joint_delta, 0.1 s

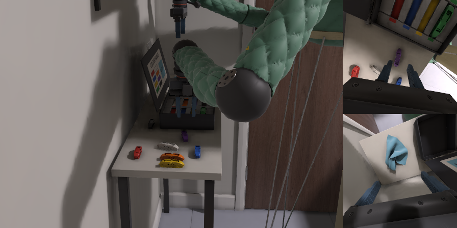R joints 15 47 -10 114 53 -114 27, 644 -449 255, 0 0 -100, 0 100 0, 110. L joints 33 47 -68 124 -133 91 -5, 510 157 90, 0 0 -100, -96 -28 0, 40. Torso joints 930. Base. Camera 273 1470 593, 20 -91 -35, -98 -21 -2

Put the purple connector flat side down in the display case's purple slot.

L498510505498504492497500 B500500500
